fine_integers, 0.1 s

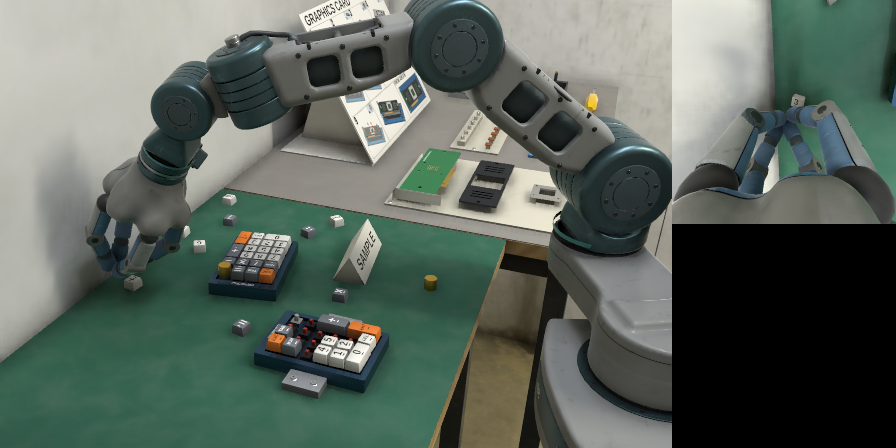R 686 -177 52, 45 -17 -88, -33 88 -34, 0, tips 0 -9 159, 18 0 157, 0 9 159, -12 0 160. Base. Camera 405 638 530, 0 -89 -46, -100 -1 1
68577,-17712,5152,-5607,26381,-3724,0,0,-901,15885,1801,0,15748,0,945,15901,-1227,0,15990,0,0,0

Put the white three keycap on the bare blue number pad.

68482,-17816,5044,-5622,26370,-3732,0,0,-515,15748,1301,0,15748,0,569,15692,-616,0,15706,5,1,4
